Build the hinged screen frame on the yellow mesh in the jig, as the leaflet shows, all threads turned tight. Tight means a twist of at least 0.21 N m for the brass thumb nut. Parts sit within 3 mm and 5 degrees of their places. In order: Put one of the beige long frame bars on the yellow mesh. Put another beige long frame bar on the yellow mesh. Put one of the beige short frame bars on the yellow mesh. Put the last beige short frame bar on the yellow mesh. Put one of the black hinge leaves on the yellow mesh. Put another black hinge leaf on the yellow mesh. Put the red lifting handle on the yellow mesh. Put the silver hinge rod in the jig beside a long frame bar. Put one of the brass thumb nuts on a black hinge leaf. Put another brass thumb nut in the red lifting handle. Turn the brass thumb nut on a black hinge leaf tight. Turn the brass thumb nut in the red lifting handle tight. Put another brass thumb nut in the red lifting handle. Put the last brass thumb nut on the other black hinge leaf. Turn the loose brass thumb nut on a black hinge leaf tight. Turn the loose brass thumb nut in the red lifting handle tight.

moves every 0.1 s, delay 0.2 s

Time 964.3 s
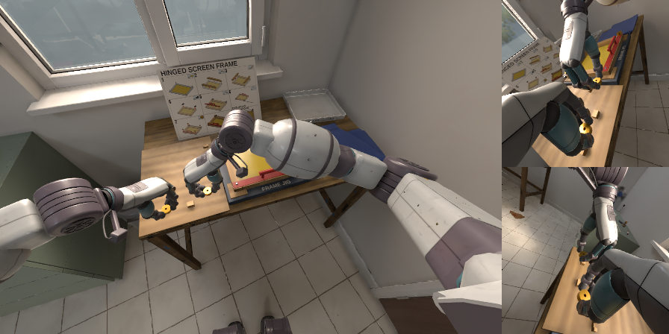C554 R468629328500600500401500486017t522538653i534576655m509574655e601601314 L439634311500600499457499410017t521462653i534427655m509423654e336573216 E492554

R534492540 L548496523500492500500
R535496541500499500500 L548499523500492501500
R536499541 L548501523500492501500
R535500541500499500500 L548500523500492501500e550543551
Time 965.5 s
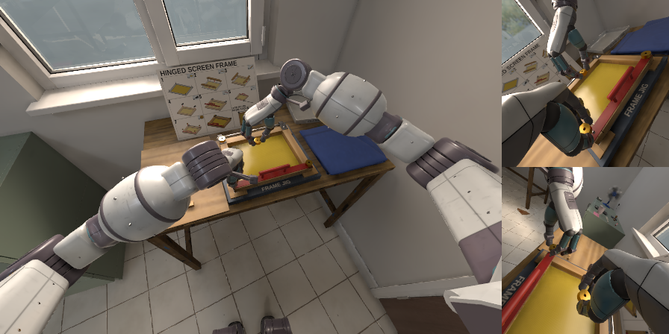C554 R509624377499600500402499482017t522538653i534576655m509574655e616588312 L488634335499600499487499401017t521462653i534427655m509423654e385620265 E492554

R535500541501499499500e496489508
R535501541e493490509
R535504541e490491511
R533507540500499499500e488491511
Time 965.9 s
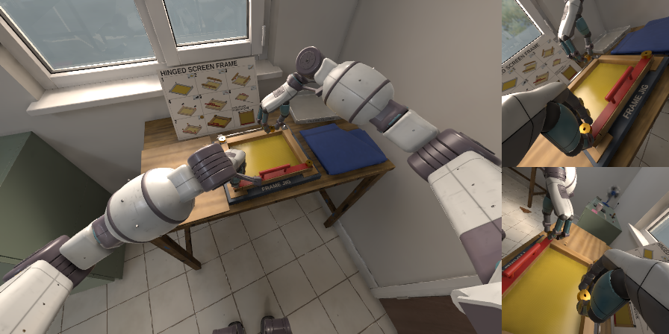C554 R526624396499600500402499480017t522538653i534576655m509574655e615583316 L490635336500600500488500401017t521462653i534427655m509424654e387622265 E492554

R529513535
R524518529501499499500
R516521518
R507520508
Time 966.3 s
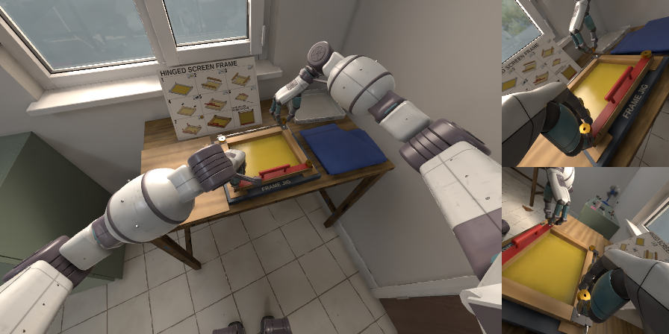C554 R539629411499600499402499479017t522538653i534576655m509574655e609580321 L490635336500600500488500401017t521462653i534427655m509424654e387622265 E492554

R502514502
hold
hold
hold
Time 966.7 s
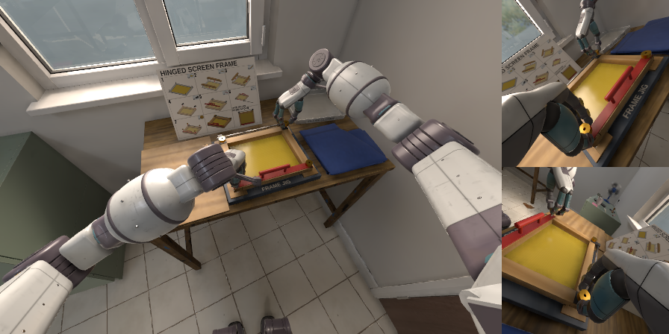C554 R541635414500600500402500479017t522538653i534576655m509574655e607582321 L490635336500600500488500401017t521462653i534427655m509424654e387622265 E492554

Li498510496
hold
hold
R499500500
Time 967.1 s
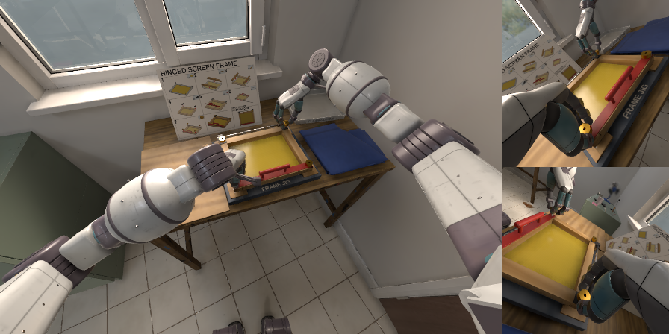C554 R541635413500600500402500479017t522538653i534576655m509574655e608582321 L490635336500600500488500401017t521462653i534427654m509424654e387622265 E492554

hold
hold
hold
Le495493505
Le488483511
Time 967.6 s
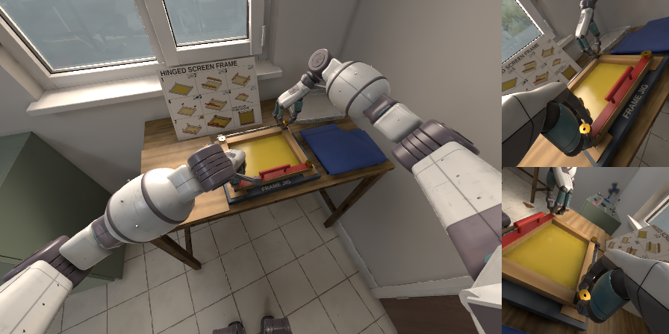C554 R540635413500600500402500479017t522538653i534576655m509574655e607582321 L490635336500600500488500401017t521463653i534427654m509424654e387622265 E492554

Le484475516
Le484473517
Le485473517
Le486472517
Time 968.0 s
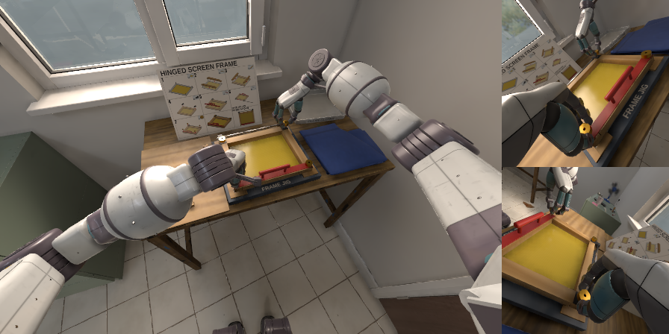C554 R540635414500600500402500479017t522538653i534576655m509574655e607582321 L490635336500600500488500401017t521463653i534427654m509424654e383616269 E492554

Le487471517
L500499500e488471516
Le490471516
Le491471516
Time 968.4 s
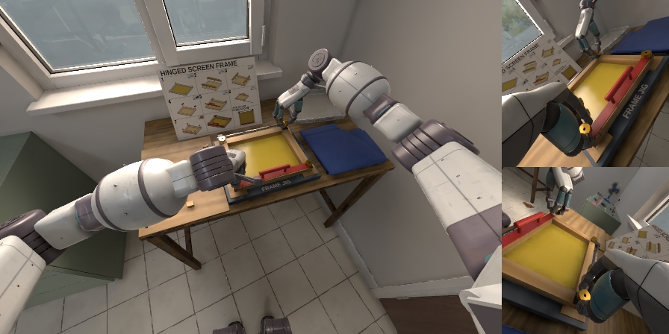C554 R540635413500600500402500479017t522538653i534576655m509574655e607582321 L489635336499600500488500401017t521463653i534427654m509424654e377604276 E492554

Le492471515
L501499500499500499500t503486496e493471515
Le495473513
L500500500
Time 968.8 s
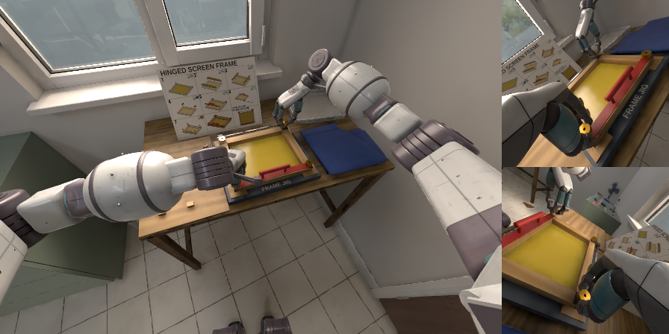C554 R540635413500600500402500479017t522538653i534576655m509574655e607582321 L489635336500600500488500401017t521463653i534427654m509424654e372589284 E492554

hold
hold
hold
hold
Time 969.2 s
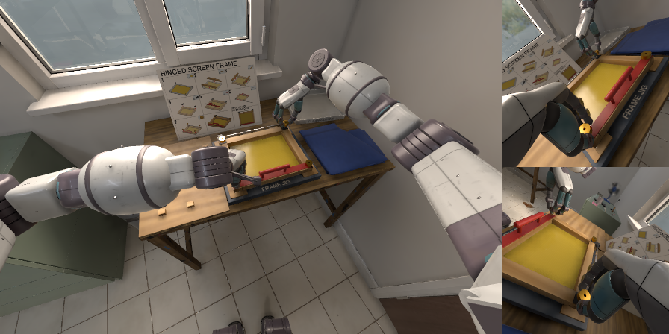C554 R540635414500600500402500479017t522538653i534576655m509574655e607582321 L490636336500600500488500401017t522463653i534427654m509424654e372586286 E492554

R499501502 L499502500
R498502503 L498504500
R497503503 L498504501
R498503502 L499503501
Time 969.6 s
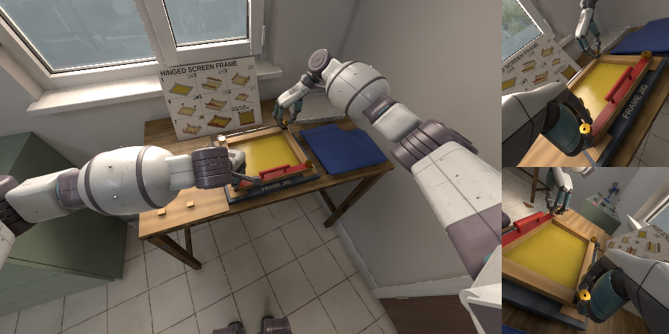C554 R540636414500600500402500479017t522538653i534576655m509574655e606582322 L489636336500600500488500401017t522463653i534427654m509424654e371586285 E492554

L499502500
R500501499
R500500498t500513496i499492497 L499500499
R500501498 L500500498
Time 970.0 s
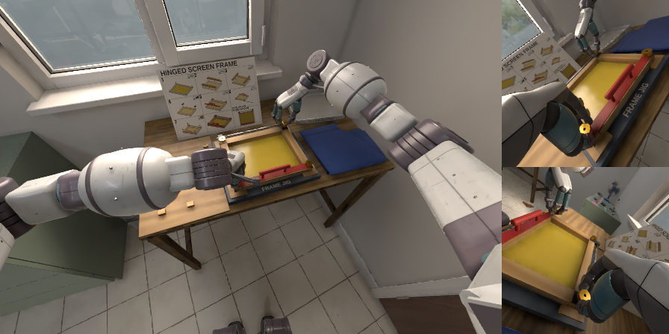C554 R539636415500600500402500479017t522538653i534576655m509574655e606582322 L489637336500600500488500401017t522463653i534427654m509424654e371586285 E492554

hold
R501500499 L501500499
R502500500 L502500500
L502500501
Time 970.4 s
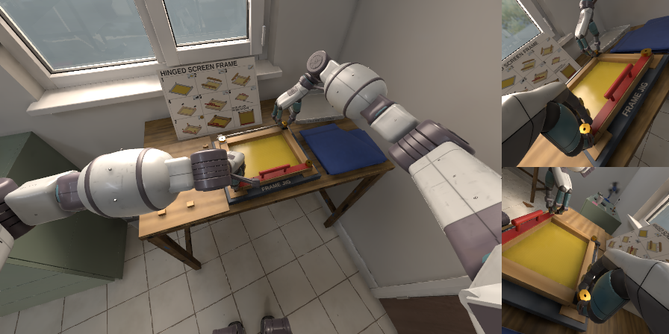C554 R539637414500600500402500479017t521537653i534576654m509574654e606582322 L489637336500600500488500401017t522463653i534427654m509424654e371586284 E492554

R501500501
R501500502 L500501502
R500501502 L499501501
hold
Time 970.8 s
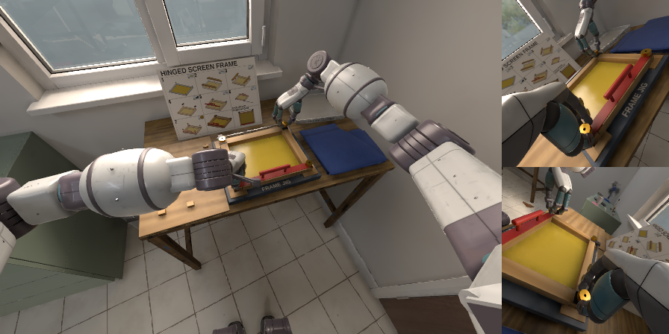C554 R540637414500600500402500479017t521538653i534576654m509574654e606582322 L489637336500600500488500401017t522463653i534427654m509424654e372587285 E492554

R500501501 L499501500
R500502500 L500502500
L500502500
R501503500 L500502500e500498502
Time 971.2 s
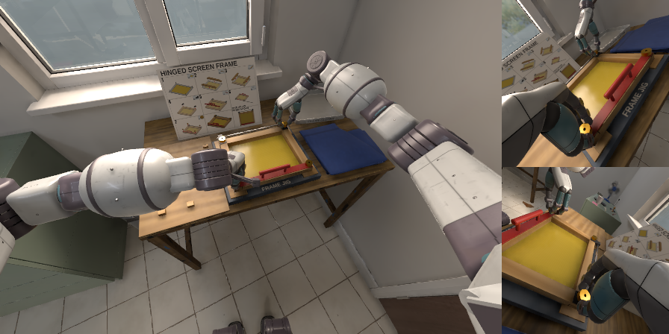C554 R540637415500600500402500479017t521538653i534576654m509574654e606582322 L489638336500600500488500401017t522463653i534428654m509424654e371587285 E492554

hold
hold
hold
hold
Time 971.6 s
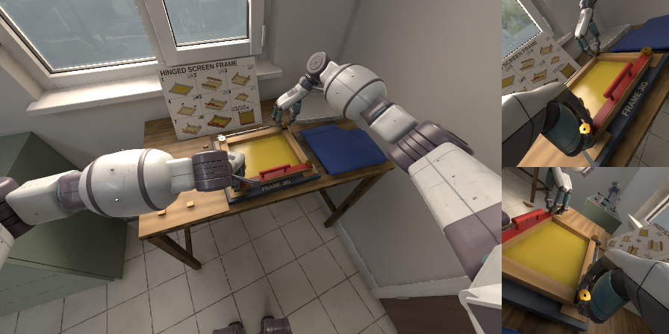C554 R540638414500600500402500479017t521538653i534576654m509574654e606583322 L489638336500600500488500401017t522463653i534428654m509424654e371586285 E492554

R501500501500519500500t501507499i499496499m500497499 L500500500t503478493i498514495m499508497
R501500501500539500500t500501500i500499500m500499500e538507474 L500500500500503500500t502479494i498512496
R502500500500546500500t499500500i500499500m500499500 L500500499500517501500t501493498i499504499m500502499
R502500499501544501500i500499500m500499500 L500500499500532500500t499500500i499500500m501500500
R500501499501542501500e525514473 L499501499500541499500t500501500m501500500e474468489
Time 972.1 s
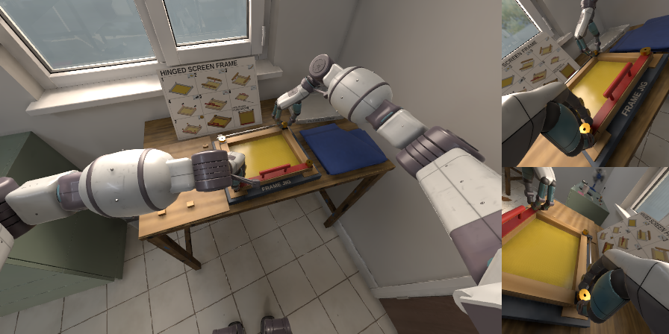C554 R540638414501600500401501514019t522537653i535577655m509575655e617585314 L489638336500600500484500401016t522462653i534428654m508425654e369584284 E492554

R500501499501542500500e510531473 L498500499500543499500t500499500
R500501499501541500500t500502499i499498499e494545474 L499500500500542499500t500499500
R501501500501539500500i499498499m500498499e487544478 L499501499500539499500
R501500500501536500500 L499500499500536499500i499503499
